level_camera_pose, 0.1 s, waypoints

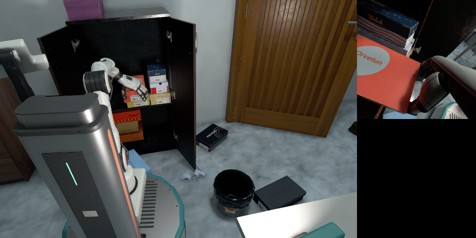R -336 694 1326, -7 98 20, 99 5 12, 109, tips 20 1 177, 29 132 178, 6 132 178, -18 133 172, -39 134 152. Base. Camera 1315, -3 56 83, 100 5 0
R416673582493598520599505512109t500500500i500500500m500500500r500500500l500500500 B500500500

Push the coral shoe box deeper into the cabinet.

R416673588493598520599504512110t501500500l500501500
